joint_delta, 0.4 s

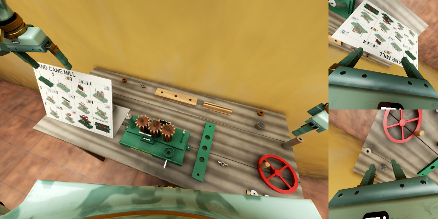R joints 68 87 -79 100 112 -87 10, 372 -512 170, 1 1 -100, -49 87 1, 46. L joints 122 69 -112 96 128 -103 58, 483 425 340, 15 1 -99, -1 100 1, 110. Torso joints 376. Base. Camera 124 5 622, 57 4 -82, 6 -100 0

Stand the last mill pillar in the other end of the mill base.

R458476487358503557358500 B500500500
